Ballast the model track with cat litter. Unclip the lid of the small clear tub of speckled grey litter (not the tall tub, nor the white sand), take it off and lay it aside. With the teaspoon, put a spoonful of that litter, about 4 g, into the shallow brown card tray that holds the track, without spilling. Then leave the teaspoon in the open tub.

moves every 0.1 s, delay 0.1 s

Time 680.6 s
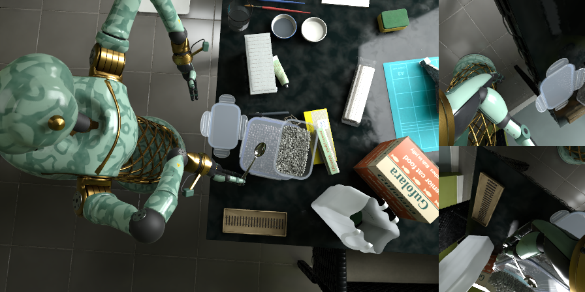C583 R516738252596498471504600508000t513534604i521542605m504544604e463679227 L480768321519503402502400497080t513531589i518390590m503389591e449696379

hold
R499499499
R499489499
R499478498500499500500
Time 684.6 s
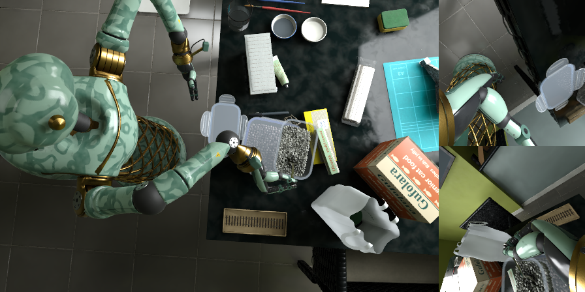C583 R546711250599515495487563423000t513534604i516543606m503544605e464678241 L480768321519503402502400497080t513531589i518390590m503389591e449696379

R499506501515500497500e503504488
R498504500515500497500i499488495
R498503498514500497500i496494498
R498502498514500497500t502516493i496490495m500495498
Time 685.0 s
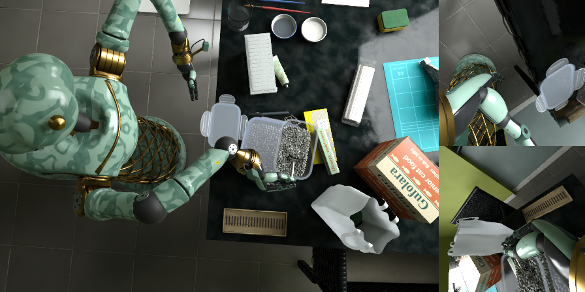C583 R546714252599511498490579440000t512538603i521539604m504543604e464679236 L480768321519503402502400497080t513531589i518390590m503389591e449696379

R499501498515500496500
R499499498515500496500
R498497498514499497500t505513494i500490495
R498496498514499497500
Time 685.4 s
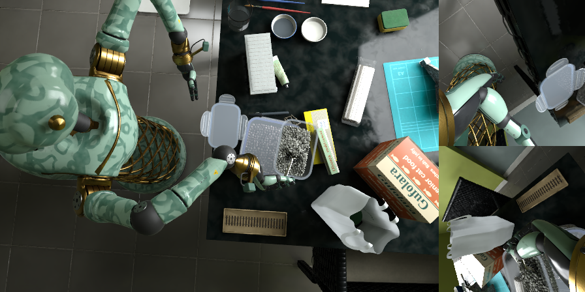C583 R546714251600506500494591459000t509540602i516538604m503543605e463678231 L480768321519503402502400497080t513531589i518390590m503389591e449696379

R498495498514500497500
R498495498514500497500t505510496i500492497m501495498
R498496499515500497500t503502500i501499500m501499500e500505487
R499495499515500497500t502498500i501501500m501500500
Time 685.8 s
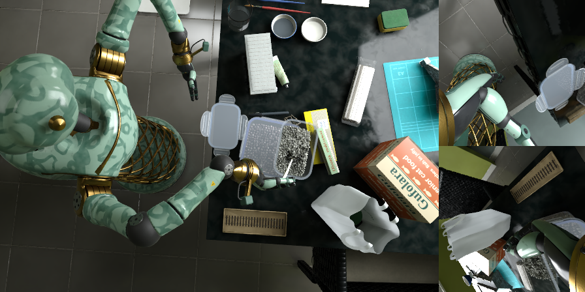C583 R546712251600502501499598479000t510541602i518538604m503543605e461678225 L480768320519503402502400497080t513531589i518390590m503389591e449696379

R499495499514500497500t501498500i500502500m500499500
R498495500514500496500t501499500m500499500
R498495500514500496500t501501500
R499496499513500497500
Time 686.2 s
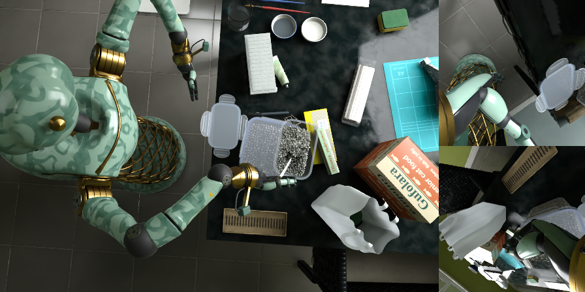C583 R546710251600497501503600502000t510538603i519539604m503543605e460679219 L480768320519503402502400497080t513531589i518390590m503389591e449696379

R499498499509500498500
Rt501500499
hold
Ri501502501
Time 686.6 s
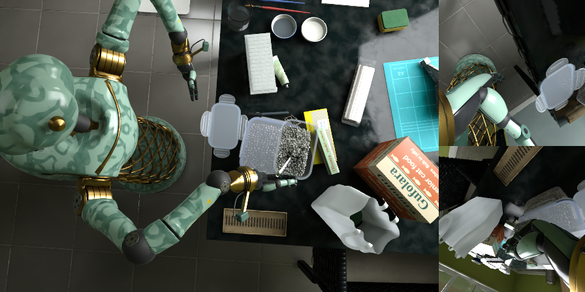C583 R546709251600494500506599515000t510538603i519539604m503543606e459679217 L480768320519503402502400497080t513531589i518390590m503389591e449696379

Rt500501500
hold
hold
hold
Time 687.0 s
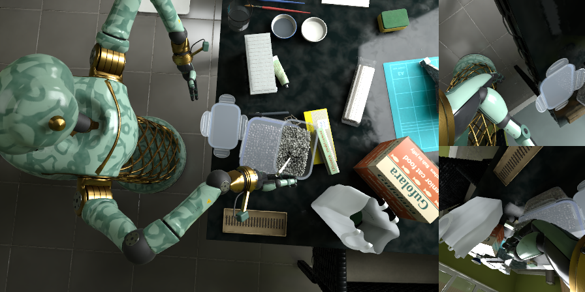C583 R546709251600494500506599515000t510538602i520541605m503543606e459679217 L480768321519503402502400497080t513531589i518390590m503389591e449696379

Rt500500499
hold
hold
hold
